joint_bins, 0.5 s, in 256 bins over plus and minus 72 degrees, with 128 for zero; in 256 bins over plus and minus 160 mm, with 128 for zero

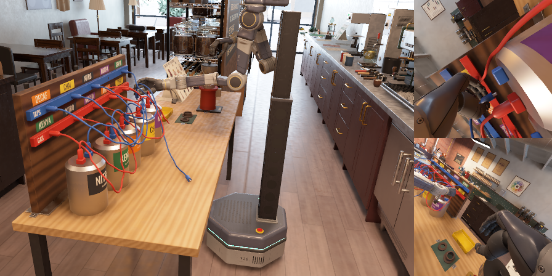R joints -5 -21 68 128 87 -96 -56, 290 -274 397, 37 30 -88, 78 41 47, 26, tips 15 26 124, 21 67 125, 4 67 125, -13 68 121, -27 70 109. L joints -11 13 3 65 -99 -31 19, 622 271 262, 51 85 -14, -86 51 -1, 11, tips 15 -34 124, 22 -61 126, 4 -60 125, -12 -55 122, -27 -56 110. Torso joints 826. Base. Camera 50 1950 734, 11 -92 -37, -99 -14 4

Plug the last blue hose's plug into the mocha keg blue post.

128 128 128 128 128 128 128 70 128 128 128 128 128 128 128 128 128 128 128 128 128 128 128 131 129 124 118 111 124 146 0 128 128 128 128 128 128 128 128 128 128 128 128 128 128 128 128 128 128 128
